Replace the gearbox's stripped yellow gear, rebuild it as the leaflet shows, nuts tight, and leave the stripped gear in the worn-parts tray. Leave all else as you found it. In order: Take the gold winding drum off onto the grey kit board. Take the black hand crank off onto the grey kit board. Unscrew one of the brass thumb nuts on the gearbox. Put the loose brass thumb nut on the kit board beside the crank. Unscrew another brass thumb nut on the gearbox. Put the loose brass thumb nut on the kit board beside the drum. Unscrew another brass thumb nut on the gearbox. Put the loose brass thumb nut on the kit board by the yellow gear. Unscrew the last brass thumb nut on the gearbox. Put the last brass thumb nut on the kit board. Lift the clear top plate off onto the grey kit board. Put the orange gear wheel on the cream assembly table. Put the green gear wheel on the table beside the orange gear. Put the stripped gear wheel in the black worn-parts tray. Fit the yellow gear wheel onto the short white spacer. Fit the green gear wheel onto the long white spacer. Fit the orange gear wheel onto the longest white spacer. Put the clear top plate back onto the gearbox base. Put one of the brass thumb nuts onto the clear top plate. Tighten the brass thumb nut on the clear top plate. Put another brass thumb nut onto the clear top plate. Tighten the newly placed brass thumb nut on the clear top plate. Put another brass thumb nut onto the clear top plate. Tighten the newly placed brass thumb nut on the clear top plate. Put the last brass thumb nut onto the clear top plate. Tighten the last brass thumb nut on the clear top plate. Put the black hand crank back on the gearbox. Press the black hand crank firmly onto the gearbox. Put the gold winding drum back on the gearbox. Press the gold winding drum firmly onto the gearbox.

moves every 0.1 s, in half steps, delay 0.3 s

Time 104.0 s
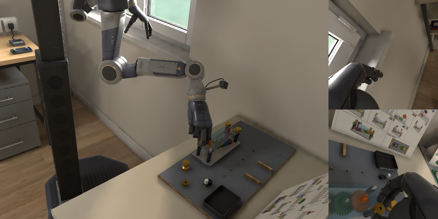C532 R545646439501600500498500400019t516530624i523564624m506564624r490540560l478540554e470604477 L474605599483598498402483493096t515512623i521394624m504394625r487393622l472396602e394588625

hold
hold
Rt500502500
hold
Rt498497501i500503501m500498501r500500507l501499506
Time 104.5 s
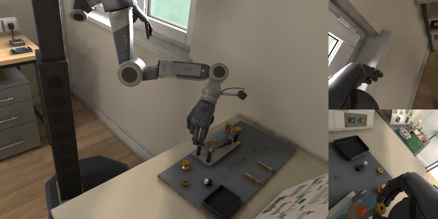C532 R545646439500600500453500412018t517531623i523563625m506564624r490540560l478540554e480602473 L474605599483598499402483493096t515512623i521394624m504394625r487393622l472396602e394588625

Rt498501500i500501500m500500501r500500506l501499505
R497498499t498504499i500499500m500499500r500501502l500500502
Rt499506499i500497499m500499499r500500497l500500497
R499498498500488500500i500497500r500500497l500500497
R497498499500448500500r500500497l501501498
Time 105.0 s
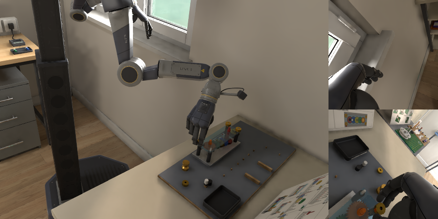C532 R545646439500600500453500412019t516530624i523564625m506563625r490540565l479539559e480602473 L474605599483598499402483493096t515512623i521394624m504394625r487393622l472396602e394588625

R497496499500410500500t500505499m500498500r500500497l501501498
R496494499500394500500t500506498i500498499m500497499l500501498
R497494497499394498500t500508498i499497499r500500497l500500498
R499496496499404498500t500509498i499496499m500497499l500500498
R499498496499412498500t499510497i499495499m500496499l500501498
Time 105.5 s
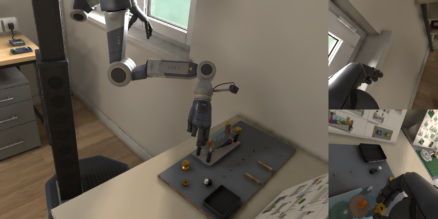C532 R545646439499600501509501400016t516532624i524563625m506562625r490540560l479540554e465605480 L474605599483598499402483493096t515512623i521394624m504394625r487393622l472396602e394588625

R499498496499436496500t499505498i500498499m500498499l500500499
R499500498497470497500t500499500i501500500m500501500r500500501l500500501
R499502498499512498500t500498500i500502500m500502500
R499500498502552499500i500502500m500502500
R499496496500578500500
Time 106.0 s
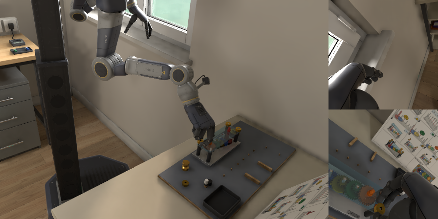C532 R545646439500600500569500427016t517531624i524562625m506562624r490540558l478541552e456605490 L474605599483598499402483493096t515512623i521394624m504394625r487393622l472396602e394588625

R499496498500594500500m500501500
R500498500500604500500
R500498500498608501500e594484438
R500498500499604503500t499499501i500499501m500498501r500500507l501498506
R498500501501568502500t499502500i500501500m500500501
